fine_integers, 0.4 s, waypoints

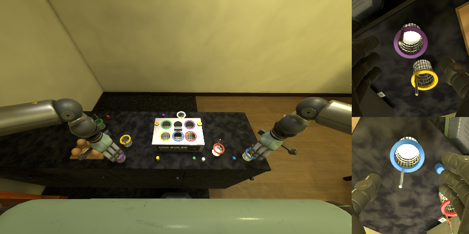R 384 -439 1019, 0 -1 -100, -70 71 -1, 78, tips 0 -49 145, 23 47 147, 0 47 147, -23 47 147. L 371 342 1020, 0 0 -100, 54 84 0, 78, tips 0 48 145, 23 -47 147, 0 -47 147, -23 -47 147. Base. Head 0 52. Camera 130 0 1613, 62 0 -78, 0 -100 0
38446,-43932,101915,-11863,29087,-127,7806,0,-4862,14518,2303,4724,14704,0,4714,14694,-2303,4698,14660,37091,34209,101954,-8911,-30073,-8,7785,0,4833,14473,2303,-4692,14670,0,-4722,14666,-2303,-4719,14652,0,0,0,9,8995

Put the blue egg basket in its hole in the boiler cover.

38749,-43940,97460,-11970,29056,-135,7864,0,-4783,14517,2303,4761,14703,0,4752,14694,-2303,4617,14659,37764,33758,97554,-8836,-30110,117,7866,0,4763,14472,2303,-4613,14669,0,-4644,14665,-2303,-4641,14651,1,10,2,-7,8995
